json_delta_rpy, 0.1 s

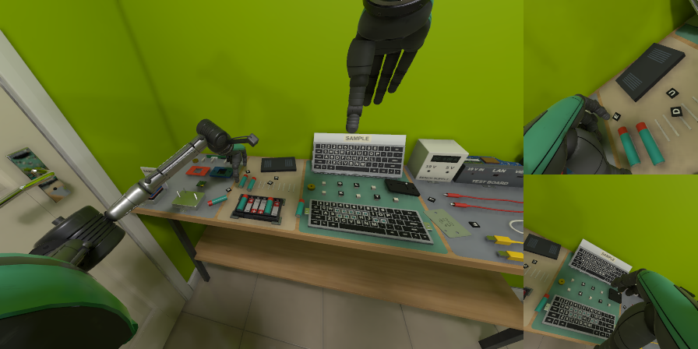R 494 51 338, 0 0 -100, 100 0 0, 96, tips 15 -12 123, 21 106 124, 4 106 125, -13 107 122, -28 104 102. L 606 387 57, 0 1 -100, -97 -25 0, 54, tips 15 0 124, 15 -94 125, 6 -43 74, -10 -40 66, -21 -39 60. Base. Camera 167 42 449, 69 41 -60, 45 -89 -9

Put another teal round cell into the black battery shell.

{"left": {"position": {"x": 1.1, "y": -0.5, "z": -9.2}, "rotation": {"roll": 0.0, "pitch": 0.0, "yaw": -0.5}}}
